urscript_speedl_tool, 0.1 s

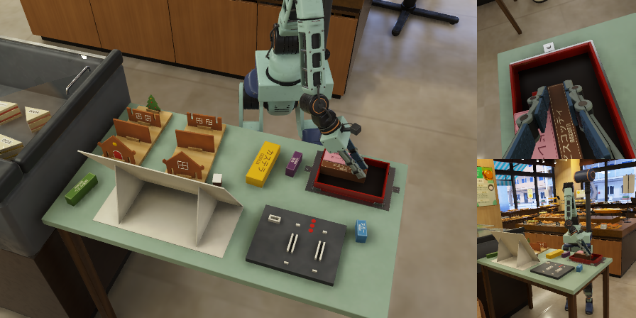R 369 1120 1006, 58 79 -19, -33 1 -94, 26. Base. Camera 1180, -1 73 68, 100 1 0

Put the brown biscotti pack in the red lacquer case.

speedl(in_tool([0.011, 0.008, -0.017, 0.00, 0.00, 0.00]), a=5)
rq_move(225)
set_base([0.000, 0.000, 0.00])
